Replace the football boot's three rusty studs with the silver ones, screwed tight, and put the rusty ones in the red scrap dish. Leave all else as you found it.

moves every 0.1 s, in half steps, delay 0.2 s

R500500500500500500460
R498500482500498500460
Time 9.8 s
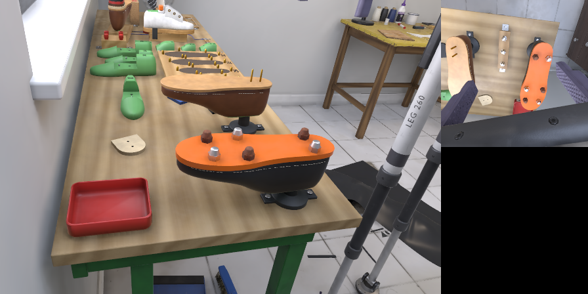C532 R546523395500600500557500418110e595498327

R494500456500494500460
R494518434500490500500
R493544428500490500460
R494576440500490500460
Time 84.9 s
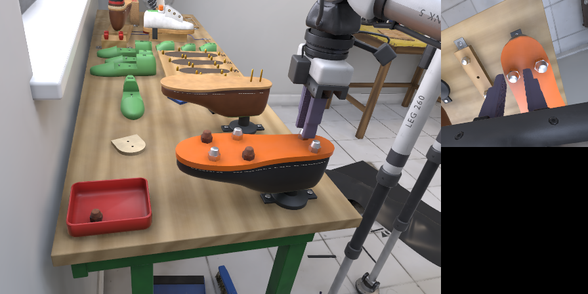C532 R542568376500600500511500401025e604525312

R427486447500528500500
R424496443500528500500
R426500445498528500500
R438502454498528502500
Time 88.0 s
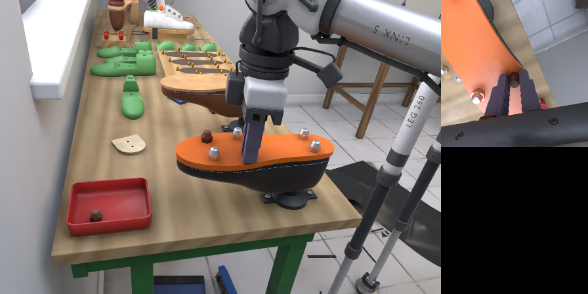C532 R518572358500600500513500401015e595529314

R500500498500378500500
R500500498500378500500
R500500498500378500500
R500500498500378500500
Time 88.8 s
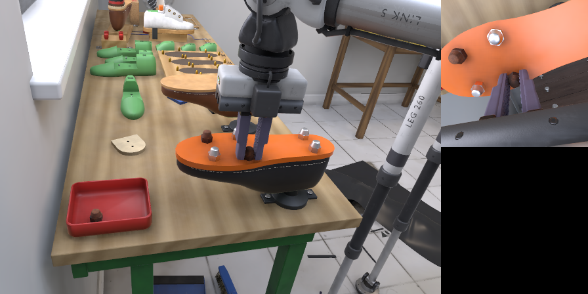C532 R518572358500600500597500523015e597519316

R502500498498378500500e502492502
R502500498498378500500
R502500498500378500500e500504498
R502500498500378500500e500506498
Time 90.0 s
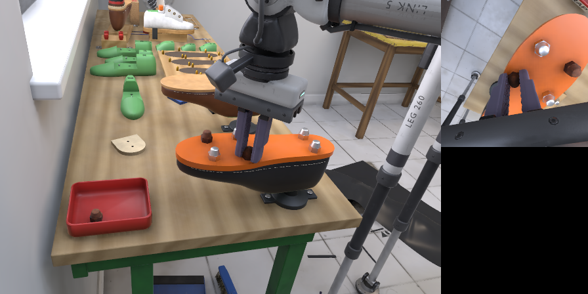C532 R518572358500600500408500540015e599514317

R500500498500388500510
R500500498500426500500
hold
hold
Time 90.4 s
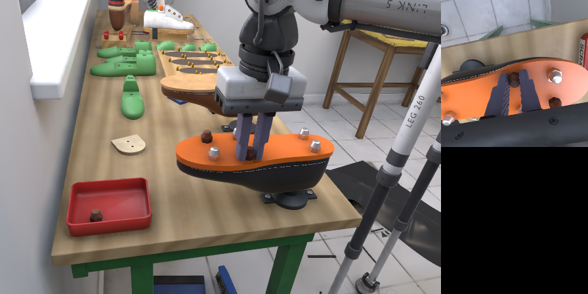C532 R518572358500600500407500463015e599514317

hold
R500500500500500500500
R500500502500508500500
R500500502500546500500
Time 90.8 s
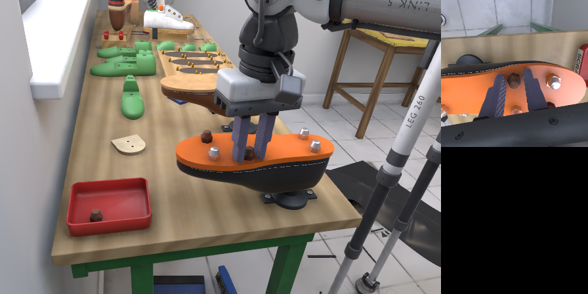C532 R518572357500600500409500458025e599513318

R500500500500590500500e493532491
R500500500500616500500
R500500500500620500500
R500500500498620500500
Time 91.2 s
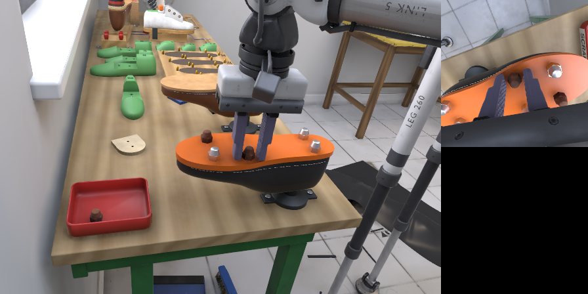C532 R518572358500600500400500496025e598515317

R500500500498620500500
R500500500500622500500
R500500502500622498500
R500500500500622500500e493534495
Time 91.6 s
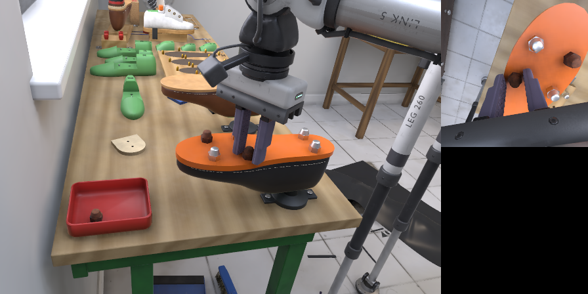C532 R518572357500600500430500571025e597521316

R500500500500620500500
R500502500500620500500
R500500500500622500500
R500500502500622498500e500490502
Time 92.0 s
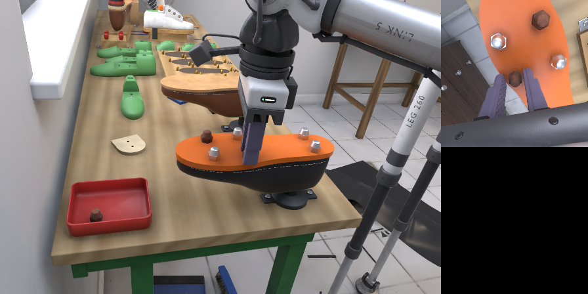C532 R518572357500600500505500600025e596527315

R500500500500622498500
R500500500500620500500
R500500500500620500500e498512498
R500500500500620500500e502486502
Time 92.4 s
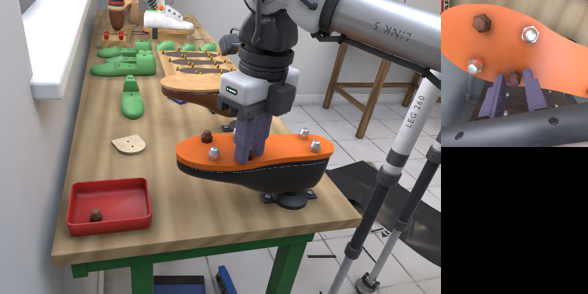C532 R518572358500600500578500563025e595527315

R500500500500622500500
R500500500500622500500
R500500500500622500500e498514498
R500500500500622500500e502488502
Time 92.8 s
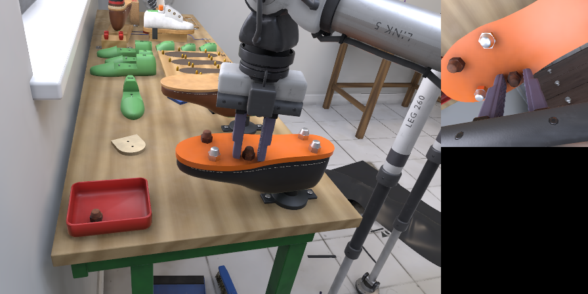C532 R518572358500600500599500485025e596527315

R500500500500620498500
R500500500500620498500
R498500500500616500500
R500500500500596500500
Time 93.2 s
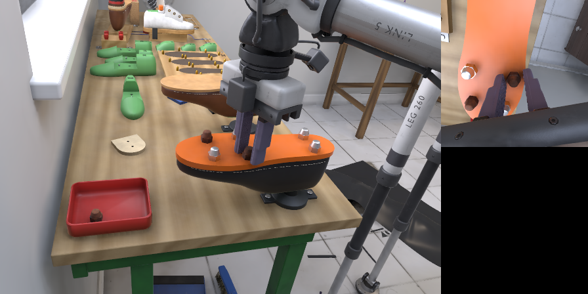C532 R518572358500600500555500417025e596528315

R500500500500568500482
R500500500500542500500
R500500500500524500500
hold
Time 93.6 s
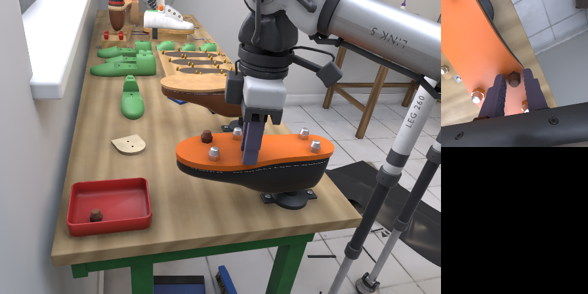C532 R518572358500600500499500400025e595531314

hold
R500500500500500500500
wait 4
R502500500500454500500
R502500498500408500500
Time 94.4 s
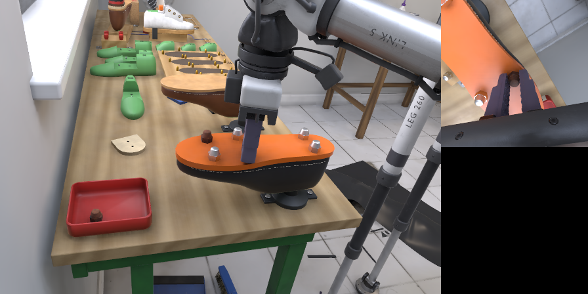C532 R518572358500600500491500400015e595531314

R502500498500380500500
R500500500500378500500
R500500500500378500500
R500500500500378500500
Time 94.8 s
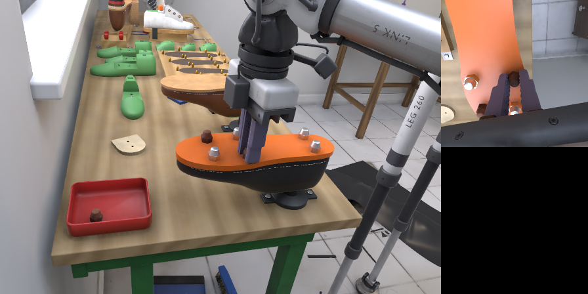C532 R518572358500600500549500413015e595529315

R500500500500378500500
R500500500500378500500
R500500500500380500500
R500500498500380500500
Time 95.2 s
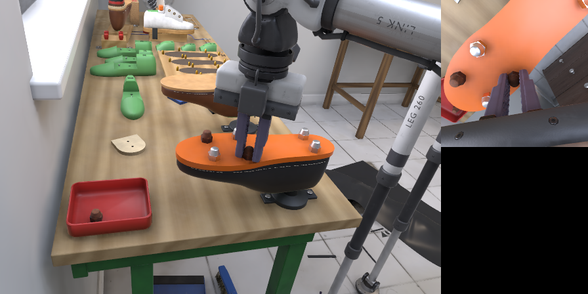C532 R518572358500600500598500479015e596524315

R500500498498378502500
R500500498498378502500
R500500498500378500500
R500500498500380500500e502484504
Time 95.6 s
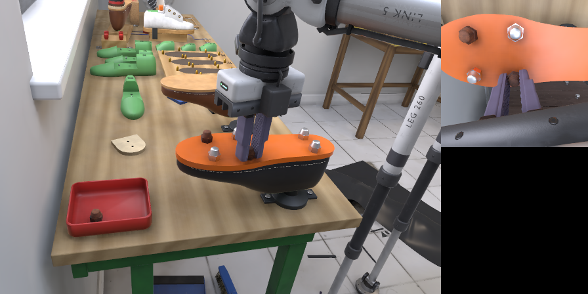C532 R518572358500600500582500558015e598518316

R500500498498378500500e500494502
R500500498498378500500e500498500
R500500498498378500500e498508498
R500500498498380500500
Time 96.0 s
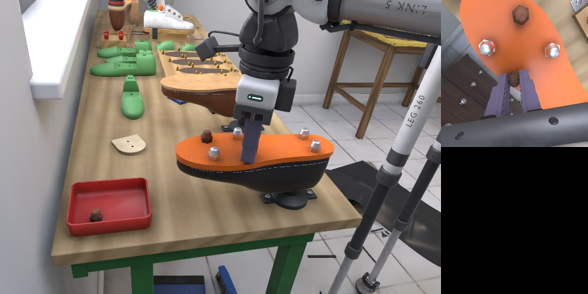C532 R518572358500600500512500599015e598514317

R500500498500380500500e500502500
R500500498500378500500e500500500
R500500498498378500500
R500500498498378500500e498502500
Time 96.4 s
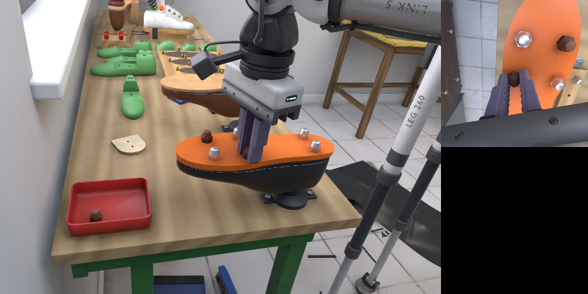C532 R518572358500600501435500576015e598514317

R499500496500378500500e498504500
R499500496500380500500
R499500496500380500500
R499500496498388500510
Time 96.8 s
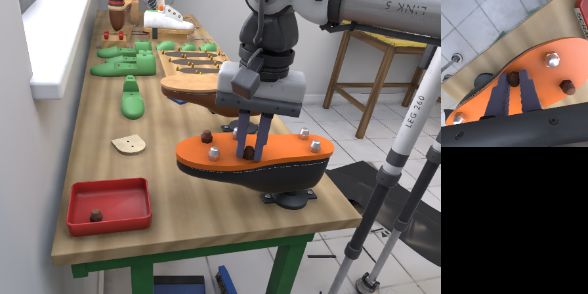C532 R518572358500600501400500502015e598515317

R499500496500426500500
hold
R501500496500494500500
R502500500500508498500
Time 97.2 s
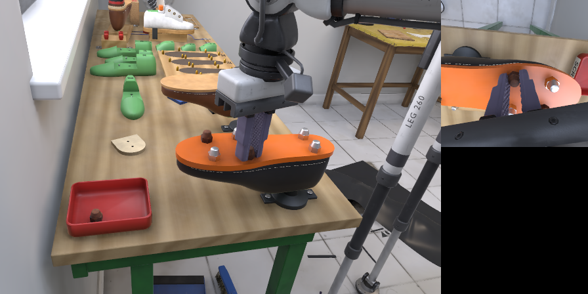C532 R518572358500600500418500443021e599509319

R500500502500546498500e495520493
R498500502500590500500
R498500500500616500500
R500500500500622500500
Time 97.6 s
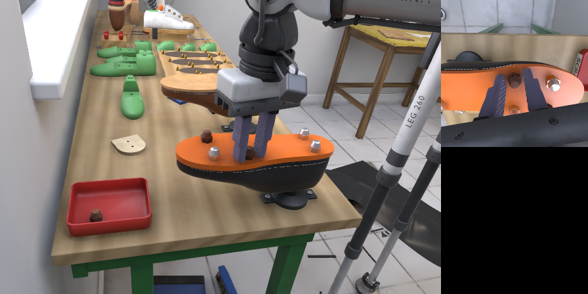C532 R518572358500600500409500459025e599510319

R500500500500622500500
R500500502500620500500
R500500500500620500500
R500500500500622500500
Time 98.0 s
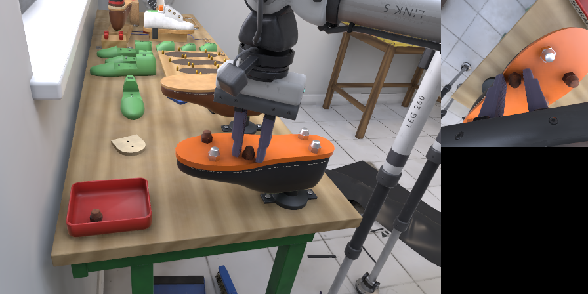C532 R518572357500600500408500540025e598517317

R500502500500622500500e493534493
R500500500500622500500
R500500502500620500500
R500500500500620500500
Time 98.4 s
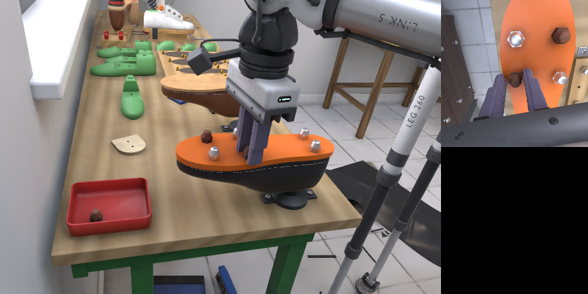C532 R518572358500600500468500595025e597523315

R500500502500620500500
R500500500500622500500
R500500500500622500500e502498500
R500502500500622500500
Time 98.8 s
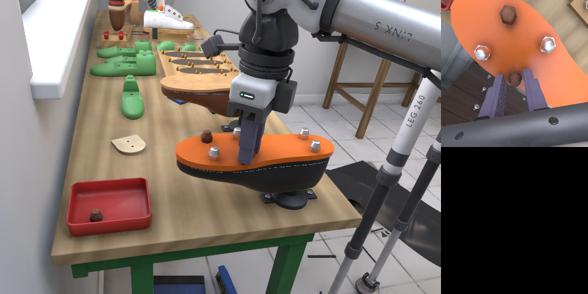C532 R518572358500600500548500588025e596527315

R500500500500620500500
R500500500500620500500e496508501
R500500500500622498500e502486502
R500500500500622498500
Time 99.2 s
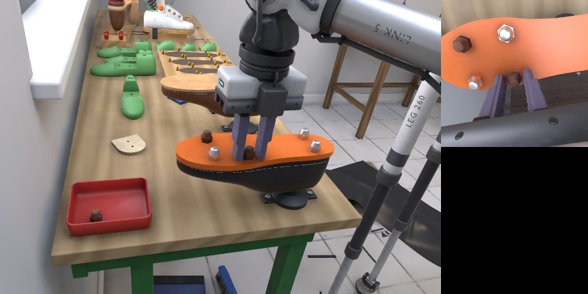C532 R518572358500600500597500523025e595529314

R500500500500622500500
R500500500500620500500e500510498
R500500500500620500500e504484501
R500500500500616500500
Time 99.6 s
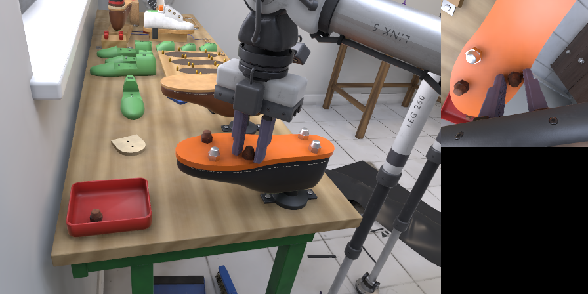C532 R518572358500600500582500443025e595529315

R500500500500596500500
R500500500500568500482
R500500500500542500500
R500500500500524500500
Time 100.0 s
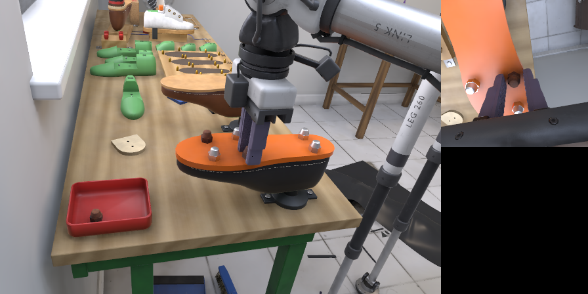C532 R518572358500600500524500403025e596528315

hold
hold
R500500500500500500500
hold
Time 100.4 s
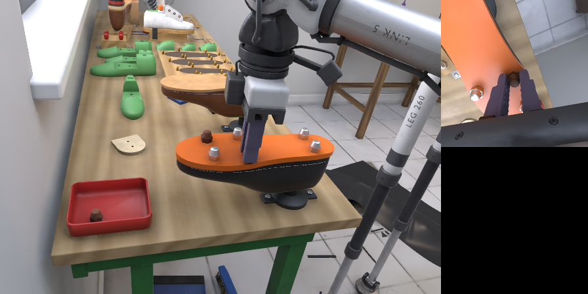C532 R518572358500600500509500400016e595529314

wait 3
R500500498500454500500
R500500498500408500500
R500500498500380500500
R500500498500378500500
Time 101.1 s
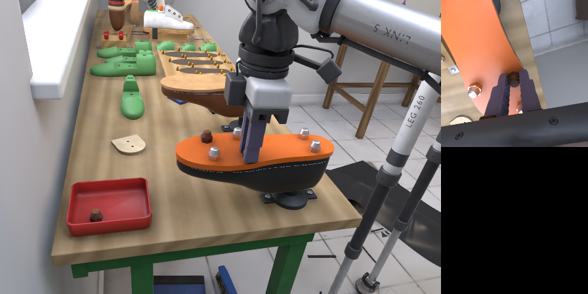C532 R518572358500600500527500404015e595529314

R500500498500378500500
R500500498500378500500
R500500498500378500500
R500500498500380500500
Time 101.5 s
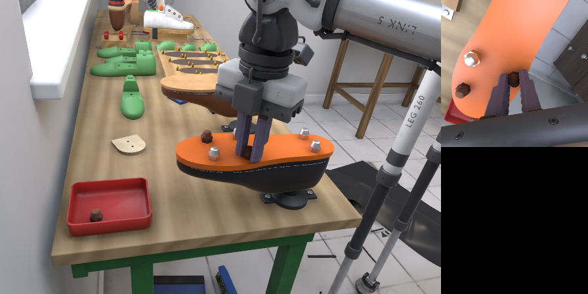C532 R518572358500600500590500456015e596524315

R500500498500380500500
R500500498498378500500
R500500498498378500500
R500500498500378500500e502488504
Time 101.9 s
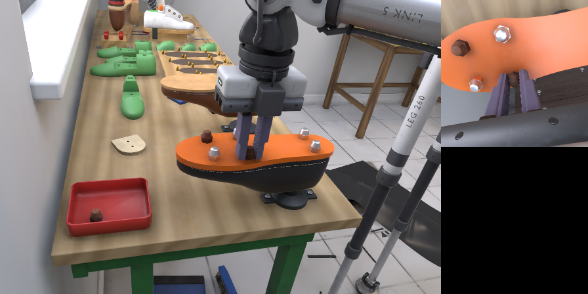C532 R518572358500600500593500536015e598518316

R500500498500378500500e502496500
R500500498500378500500e502496500
R500500498498378500500e500504498
R500500498500378500500
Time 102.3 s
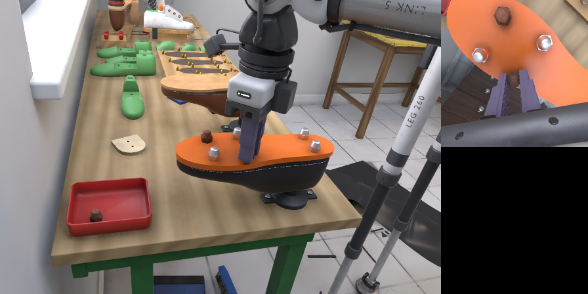C532 R518572358500600500536500593015e598515317

R500500498500380500500e500500500
R500500498498380500500e500500500
R500500498498378500500
R500500498500378500500e500502500
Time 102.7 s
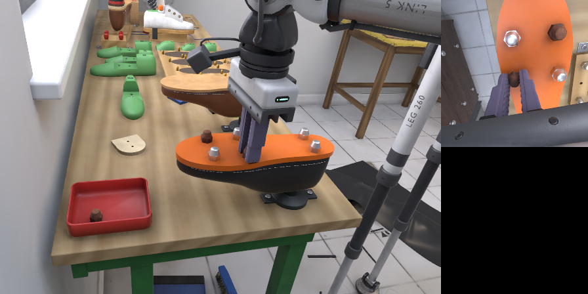C532 R518572358500600500455500589015e598514317

R500500498500378500500e502500500
R500500498498378500500e500498500
R500500498498378500500e500504498
R500500498498380500500
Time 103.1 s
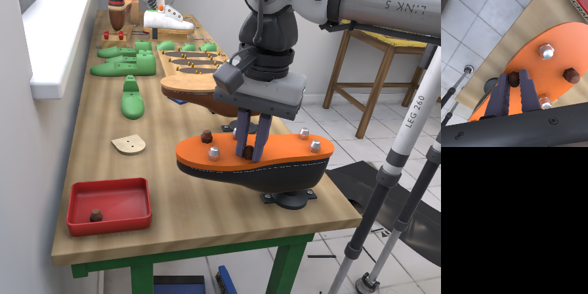C532 R518571358500600500404500526015e598515317

R500500498500386500500
R500500498500400500510
R499500496500436500500
hold
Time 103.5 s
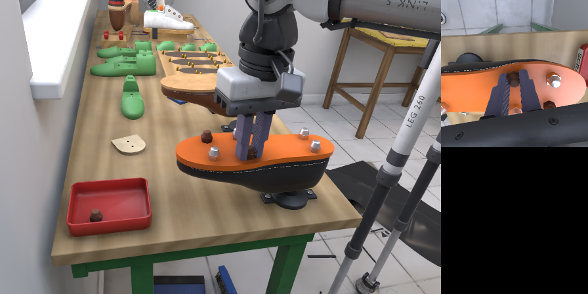C532 R518571358500600500414500449015e598513318

R500500498498496500500
hold
hold
R500500500500508500500
